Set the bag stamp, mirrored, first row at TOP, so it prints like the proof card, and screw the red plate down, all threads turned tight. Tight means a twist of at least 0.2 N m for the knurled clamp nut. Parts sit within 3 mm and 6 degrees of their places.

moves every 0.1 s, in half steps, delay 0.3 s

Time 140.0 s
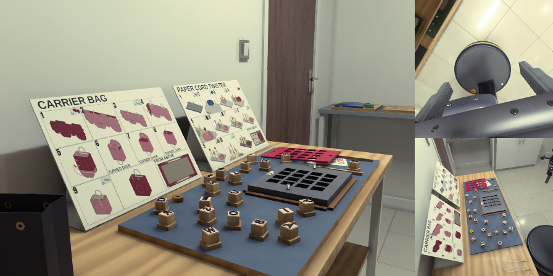C512 R650526410500600501593500537110e650425337

hold
B503499504
B511495513
B521489526
B531485538
B540482549
B548479558
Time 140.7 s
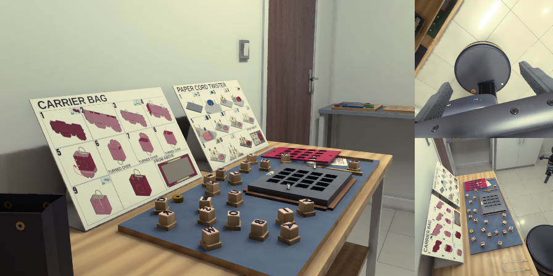C512 R648526413500600501592499540110e650425339

B553476565
B557475571
B559474573
B559475572
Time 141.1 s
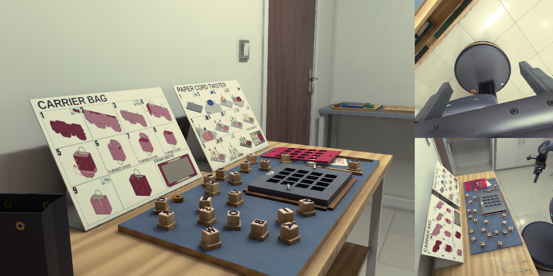C512 R633526432500600501584500554110e647425356

B557475570
B552477564
B546479557
B539483548
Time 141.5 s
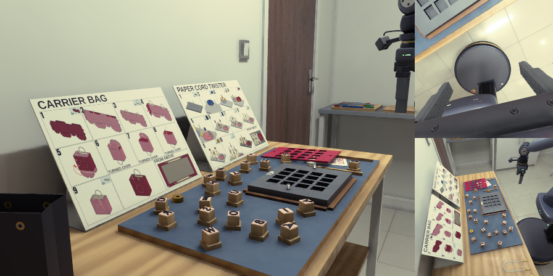C512 R609526453500600501570500571110e639425382

B529487536
B519491524
R503498497 B508495511
hold
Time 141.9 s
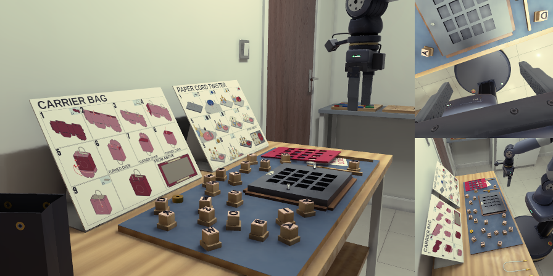C512 R587526464500600500558500582110e628425401

hold
hold
hold
R486500506500498500460
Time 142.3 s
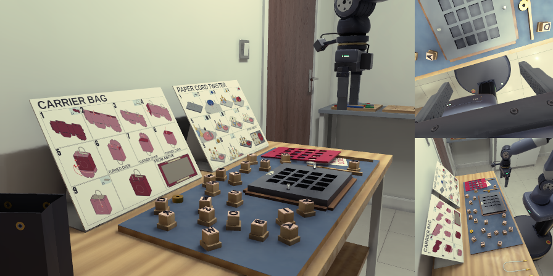C512 R583526465500600501555500583110e625425405

R466500512500496500460
R438500524500494500460
R416500533500492500460
R402500536500490500460
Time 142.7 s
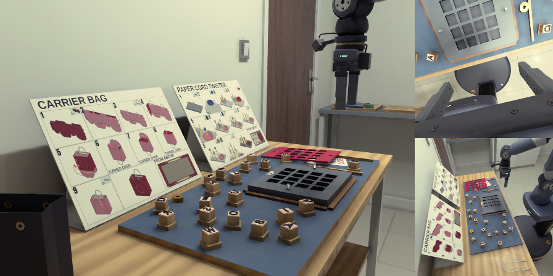C512 R581526466500600501554499584103e624425406

R396502539500488500460
R396518539499490501462
R397538537499490501500
R397562537501488501500
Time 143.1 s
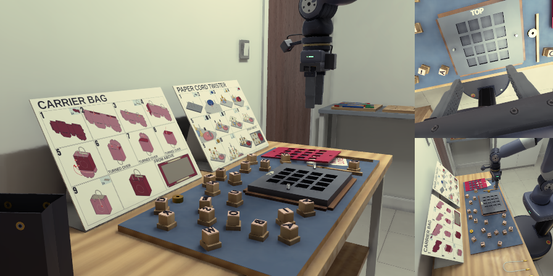C512 R562526473500600501549499587067e614427416

R396582539501488501500
R399592539499490501500
R396596539499490501500
R400594537501490501500
